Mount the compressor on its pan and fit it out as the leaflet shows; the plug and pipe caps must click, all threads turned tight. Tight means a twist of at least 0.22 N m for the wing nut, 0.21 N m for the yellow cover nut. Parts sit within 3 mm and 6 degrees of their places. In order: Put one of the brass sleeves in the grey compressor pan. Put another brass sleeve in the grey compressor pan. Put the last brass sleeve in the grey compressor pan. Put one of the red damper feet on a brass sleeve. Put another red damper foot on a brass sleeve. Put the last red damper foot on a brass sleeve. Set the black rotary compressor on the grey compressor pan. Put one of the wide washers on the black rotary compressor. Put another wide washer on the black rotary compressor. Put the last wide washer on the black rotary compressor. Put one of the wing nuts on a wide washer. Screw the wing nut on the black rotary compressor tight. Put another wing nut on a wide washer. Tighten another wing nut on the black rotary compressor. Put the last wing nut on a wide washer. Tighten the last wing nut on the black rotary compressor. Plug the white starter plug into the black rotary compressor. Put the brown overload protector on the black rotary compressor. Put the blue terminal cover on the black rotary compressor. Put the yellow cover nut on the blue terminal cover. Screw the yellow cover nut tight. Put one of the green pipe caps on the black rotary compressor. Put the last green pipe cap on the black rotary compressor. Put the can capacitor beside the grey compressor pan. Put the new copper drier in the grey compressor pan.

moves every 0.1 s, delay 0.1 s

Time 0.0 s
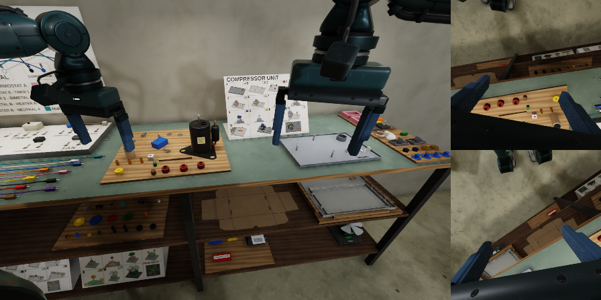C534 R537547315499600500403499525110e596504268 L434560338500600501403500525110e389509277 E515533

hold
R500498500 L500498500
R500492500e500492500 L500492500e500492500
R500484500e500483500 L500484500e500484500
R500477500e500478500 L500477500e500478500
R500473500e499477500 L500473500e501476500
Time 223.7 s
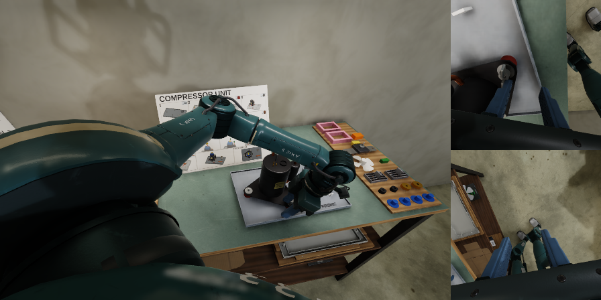C542 R620575221500600500512500401047e611533148 L546631327467594510470500405043e494561341 E548541

hold
hold
L503500509
L506500514
L512500514
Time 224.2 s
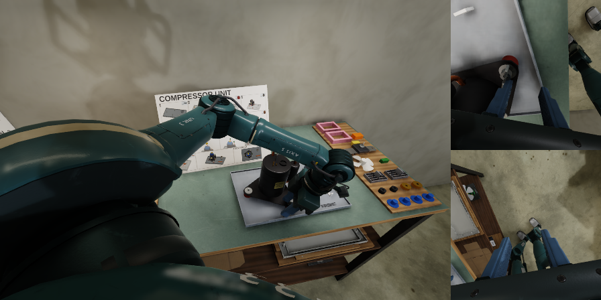C542 R620575221500600500512500401047e611533148 L546631328467594510470499405042e495561342 E548541

L517501508
L519501499
L519500494
L516500490
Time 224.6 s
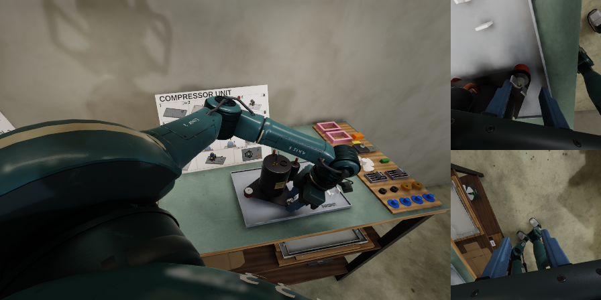C542 R620575221500600500512500401047e611533148 L551631331467594510471500404044e499561339 E548541

L510500488
L503500485
L498500484
L492500485
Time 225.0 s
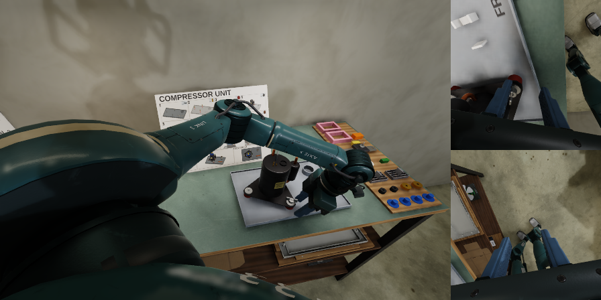C542 R620575221500600500512500401047e611533148 L555631326467594511471500404044e503561337 E548541

L487500489499500500500e492497505
L483500497
L483500503
L483501507
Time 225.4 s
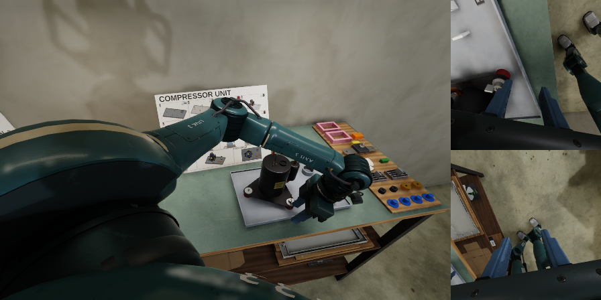C542 R620575221500600500512500401047e611533148 L551631322468594510470500405044e500561339 E548541

L484501509
L491500513
L499500516
L506500517
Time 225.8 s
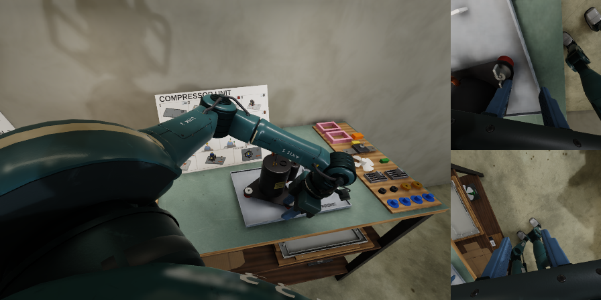C542 R620575221500600500512500401047e611533148 L546631325467594510470500404043e495560341 E548541

L510500516
L514500511
L518501502
L520500495
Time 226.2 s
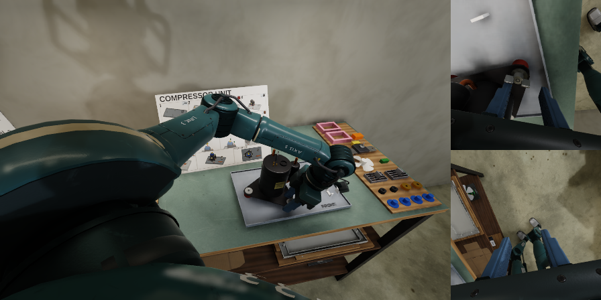C542 R620575221500600500512500401047e611533147 L549631331467594509471499404043e498560340 E548541

L518500492
L511500489
L505500486
L500500483
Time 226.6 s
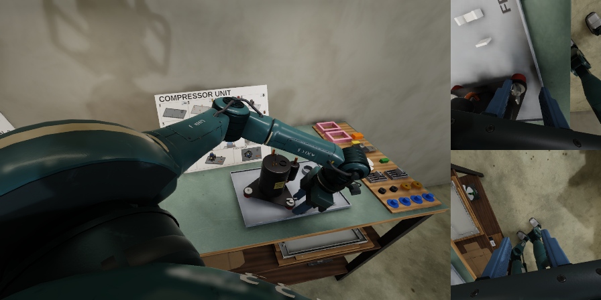C542 R620575221500600500512500401047e611533148 L555631328467594510471500404044e503561337 E548541

L495500484
L489500488
L484500494
L482501501
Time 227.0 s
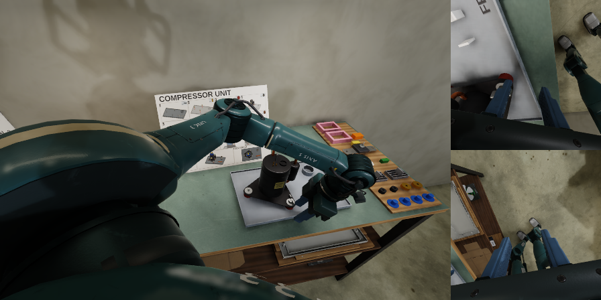C542 R620575221500600500512500401047e611533148 L553631322468594510470500404044e501561338 E548541

L483501505
L484501509
L488501513
L495501515
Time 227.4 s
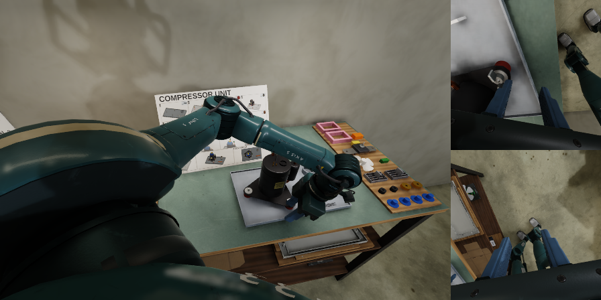C542 R620575221500600500512500401047e611533148 L547631324467594510470500404044e496561341 E548541

L502500516
L506500514
L509500514
L510500509
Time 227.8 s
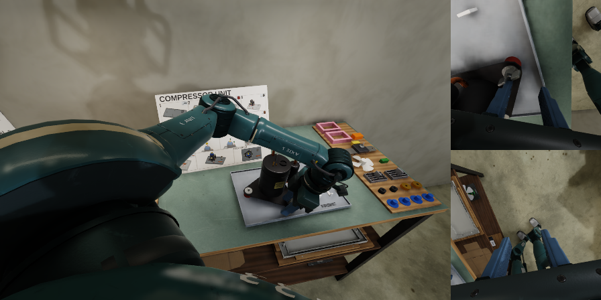C542 R620575221500600500512500401047e611533148 L547631330467594510471499404043e495560341 E548541

L509500504
L507500505
L506500508
L508500506
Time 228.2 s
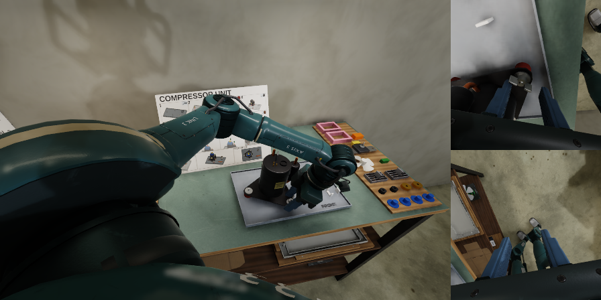C542 R620575221500600500512500401047e611533148 L550632333467594510471500404044e497560340 E548541

L510500500
L508500497
hold
hold
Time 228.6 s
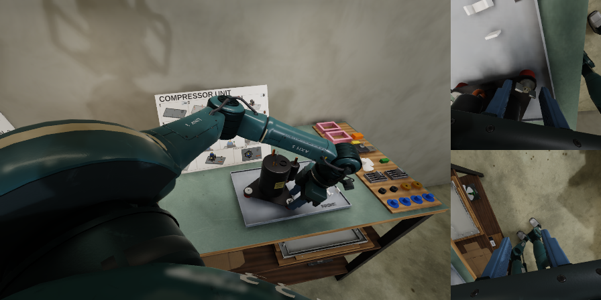C542 R620575221500600500512500401047e611533148 L553632333467594510471500404044e500560339 E548541

hold
L499500500500510500500
L499500501500520500500
L499499501500525500500
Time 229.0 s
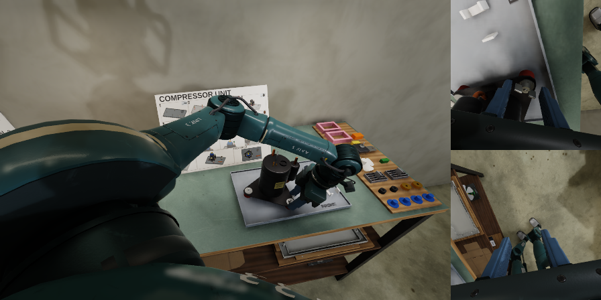C542 R620575221500600500512500401047e611533148 L552632333469594514458500409044e499560340 E548541

L500499501500524500460
L500500500500515500460
L500500500500505500460
hold
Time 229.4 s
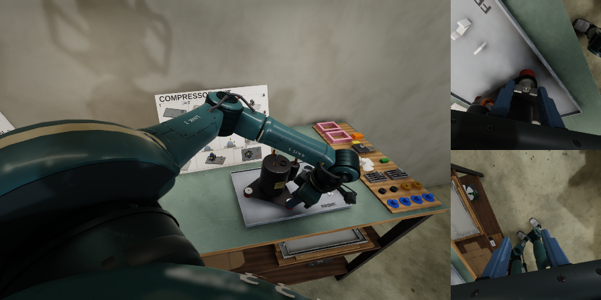C542 R620575221500600500512500401047e611533148 L552631333473594521438500421035e498558340 E548541

L500500500500501500500
L500500500500507500500
L500500500500514500500
L500500500500517500500
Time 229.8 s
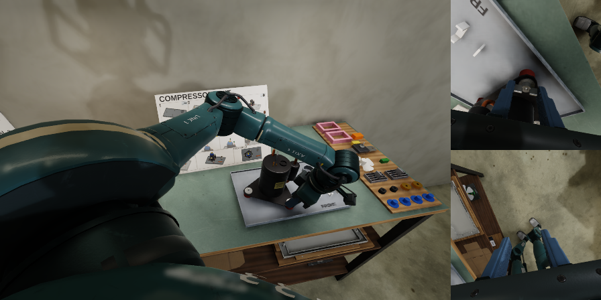C542 R620575221500600500512500401047e611533148 L552631333475594523431500428035e498558341 E548541

L500500500500518500500
L500500500500518500500
L500500500500517500500
L500500500500517500500
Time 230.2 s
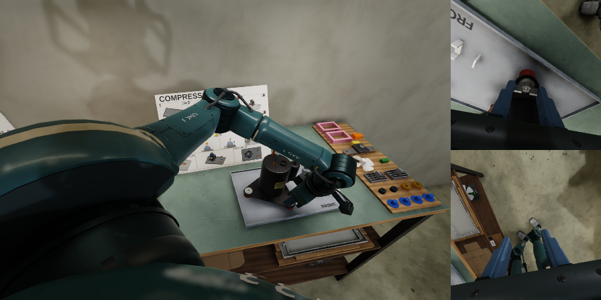C542 R620575221500600500512500401047e611533148 L552631333481594528416500445035e497557341 E548541

L500500500500518500500
L500500500500518500500
L501500500500518500500
L501500500500518500500
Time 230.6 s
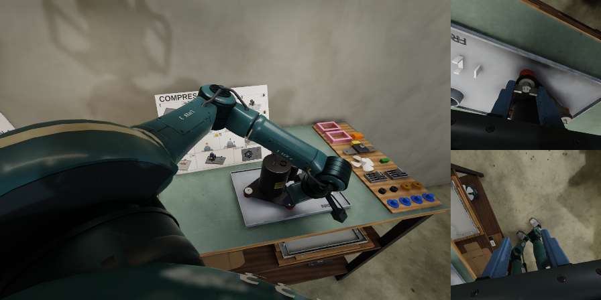C542 R620575221500600500512500401047e611533148 L552631333489594533404500470035e494555343 E548541

L501500500500518500500
L501500500500518500500
L501500500500519500500
L501500501500519500500
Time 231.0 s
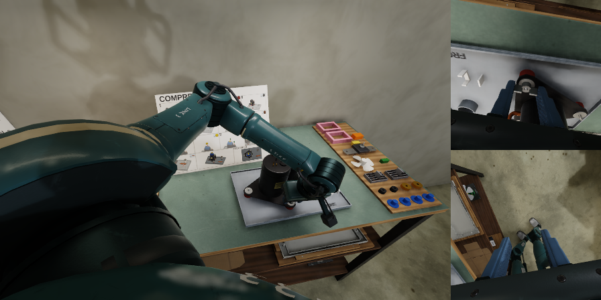C542 R620575221500600500512500401047e611533148 L553631334497594534400499492035e492554344 E548541

L501500501500518500500
L501500501500512499500
hold
hold
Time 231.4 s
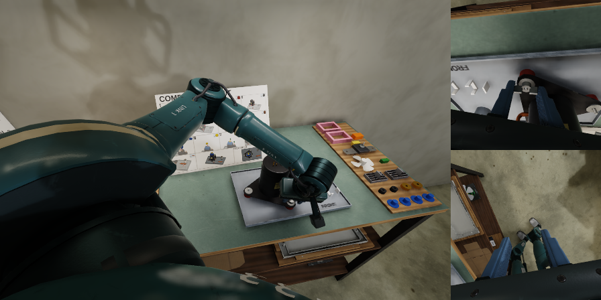C542 R620575221500600500512500401047e611533148 L553631334504594534401500512034e488553345 E548541

L501499500500500500510
hold
L500500500
hold
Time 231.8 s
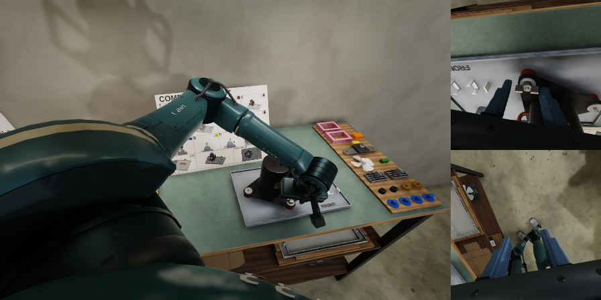C542 R620575221500600500512500401047e611533148 L553631334504594534401500512044e488553345 E548541

L499499500
L500491500
L500482500
L500471500
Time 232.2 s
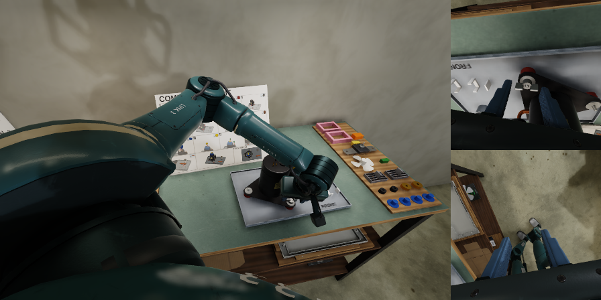C542 R620575221500600500512500401047e611533148 L553629334504594534401500512044e488552345 E548541

L500462501
L500454500
L499449500
L499445501e495470500
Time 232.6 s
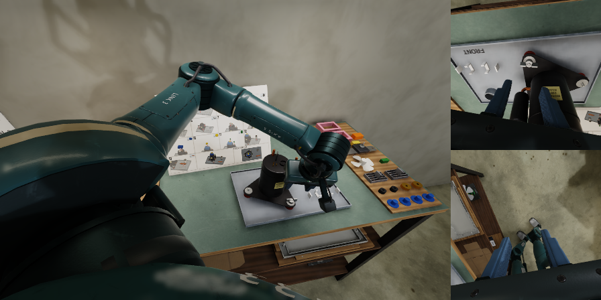C542 R620575221500600500512500401047e611533148 L553609334504594534401500512044e485542346 E548541

L499445501
L493446502
L486450503500499501500
L478463504500495501500
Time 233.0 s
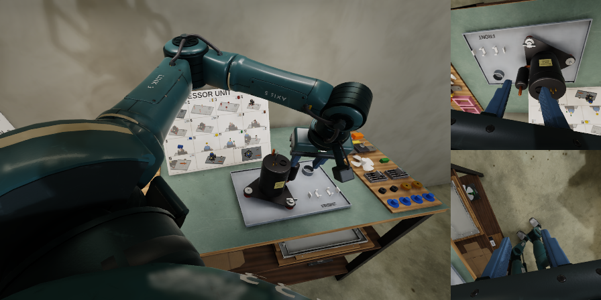C542 R620575221500600500512500401047e611533148 L550586334504594534401500512044e480531346 E548541

L474478504499490501507
L475490504498485500500
L480496503497482500500
L481500503497481500500
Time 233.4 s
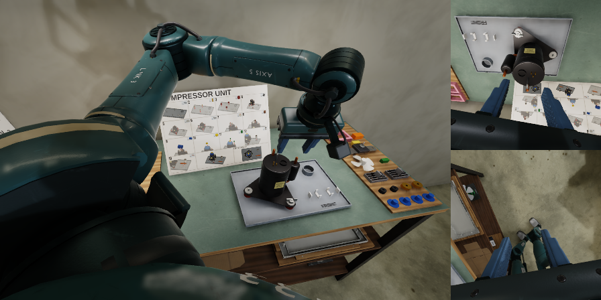C542 R620575221500600500512500401047e611533148 L541580335499595532400500496051e474529347 E548541

L480501503497481500500
L475503503497481500500
L470503504497480500500
L468504504497481499500
